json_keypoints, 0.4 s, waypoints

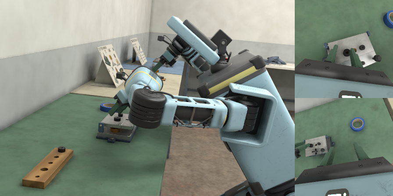R 433 -218 242, 64 1 -77, 1 -100 -1, 60. L 538 54 103, 57 -30 -77, -48 -88 -1, 39. Base. Camera 264 1355 473, 11 -97 -22, -99 -14 9
{"right": {"points": [356.8, -219.5, 334.6, 433.1, -178.1, 242.6, 433.8, -258.1, 242.0]}, "left": {"points": [470.4, 90.6, 195.3, 524.3, 28.5, 103.1, 552.5, 79.9, 103.7]}, "base": [0.0, 0.0, 0.000]}

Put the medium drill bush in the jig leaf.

{"right": {"points": [356.5, -218.6, 335.3, 432.9, -177.4, 243.4, 433.6, -257.3, 242.9]}, "left": {"points": [521.1, 222.3, 209.9, 579.1, 164.4, 117.5, 603.1, 217.9, 117.6]}, "base": [0.0, 0.2, 0.000]}
